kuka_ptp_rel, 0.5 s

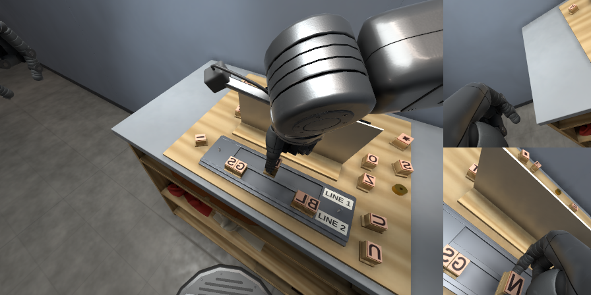R joints 138 24 -101 127 99 -90 121, 361 -61 981, -14 6 -99, 90 -40 -15, 14, tips 15 27 124, 15 67 125, 6 45 62, -10 42 56, -22 42 51. L joints 149 84 -96 110 99 -94 19, 391 399 1106, 0 0 -100, -99 17 0, 25, tips 15 -19 124, 15 -75 125, 6 -43 74, -10 -40 66, -21 -39 59. Torso joints 193. Base. Head 7 42. Camera 147 12 1271, 63 9 -77, 12 -99 -2

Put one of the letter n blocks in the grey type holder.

R: PTP_REL {A1 -3.88, A2 -7.37, A3 -3.42, A4 -5.01, A5 -3.14, A6 2.98, A7 4.40}
R: GRIP(0.0)
L: PTP_REL {A1 0.06, A2 -0.11, A3 0.05, A4 0.05, A5 0.03, A6 -0.07, A7 0.14}
L: GRIP(25.1)
